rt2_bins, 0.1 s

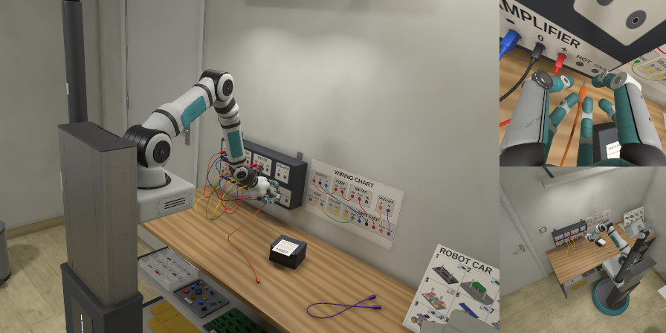R 742 63 941, 74 -17 -65, -41 -88 -24, 39, tips 0 -36 147, 35 -11 147, 22 29 147, 5 8 144, -10 -9 146. Base. Camera -550 -998 1688, 68 65 -34, 71 -70 9

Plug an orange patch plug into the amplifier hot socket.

0 131 132 126 128 128 128 198 128 128 128 128 128 128 128 128 128 128 128 128 128 128 128 128 128 128
